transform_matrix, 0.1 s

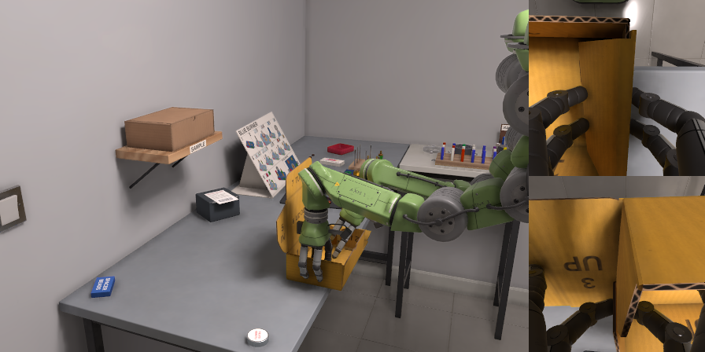R 522 -116 881, 43 0 -90, 1 100 0, 126, tips 20 -80 145, 18 77 144, -18 6 138, -18 -8 139. L 520 112 896, 0 -1 -100, 2 100 -1, 37, tips 19 16 147, 18 -37 147, -18 -37 146, -18 17 147. Base. Camera 193 1173 1525, 38 -87 -31, -92 -40 -2
right matrix: -0.904 0.012 0.427 0.522 0.013 1.000 -0.001 -0.116 -0.427 0.005 -0.904 0.881; gripper: 0.126; thumb: 0.020 -0.080 0.145; index: 0.018 0.077 0.144; middle: -0.018 0.006 0.138; ring: -0.018 -0.008 0.139
left matrix: -1.000 0.020 -0.002 0.520 0.020 1.000 -0.006 0.112 0.002 -0.006 -1.000 0.896; gripper: 0.037; thumb: 0.019 0.016 0.147; index: 0.018 -0.037 0.147; middle: -0.018 -0.037 0.146; ring: -0.018 0.017 0.147
base: 0.000 0.000 0.000

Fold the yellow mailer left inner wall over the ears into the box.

right matrix: -0.911 0.012 0.413 0.518 0.014 1.000 0.001 -0.116 -0.413 0.007 -0.911 0.865; gripper: 0.125; thumb: 0.023 -0.071 0.150; index: 0.018 0.072 0.146; middle: -0.018 -0.005 0.133; ring: -0.018 0.003 0.134
left matrix: -1.000 0.019 -0.002 0.520 0.019 1.000 -0.002 0.116 0.002 -0.002 -1.000 0.891; gripper: 0.038; thumb: 0.018 0.018 0.147; index: 0.018 -0.036 0.147; middle: -0.018 -0.036 0.146; ring: -0.018 0.012 0.147
